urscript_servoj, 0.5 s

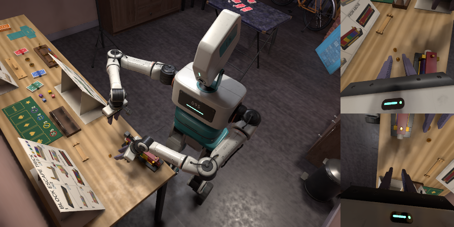R joints 94 74 -89 125 -95 106 -36, 352 -379 134, -2 -27 -96, 100 -6 0, 32. L joints 76 -2 -93 79 -112 48 14, 455 -238 48, 19 -59 -78, -95 -30 0, 36. Torso joints 372. Base. Camera 872 314 1192, -55 -34 -76, -61 79 8
servoj([1.6415, 1.2851, -1.5543, 2.1899, -1.6639, 1.8517, -0.6268]) # right
rq_move(191) # right
servoj([1.3248, -0.0410, -1.6213, 1.3839, -1.9512, 0.8313, 0.2360]) # left
rq_move(184) # left
set_torso([0.372])
set_base([0.000, 0.000, 0.0000])

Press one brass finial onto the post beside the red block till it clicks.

servoj([1.2699, -0.0775, -1.6491, 1.3047, -1.9823, 0.7744, 0.2075]) # left
